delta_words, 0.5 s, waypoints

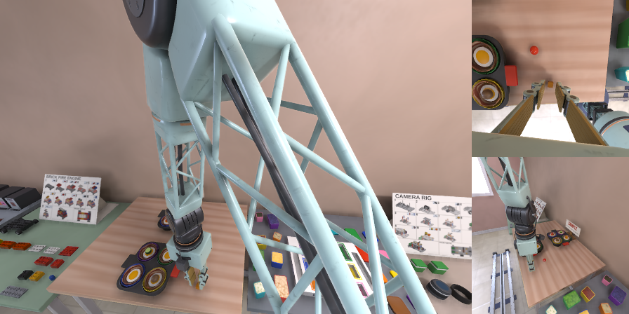R -149 695 341, 0 100 0, 96 0 -29, 30. Base. Camera 1597, 0 44 90, 100 0 0

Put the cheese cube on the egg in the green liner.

R down 21 tipaway 0 B500500500
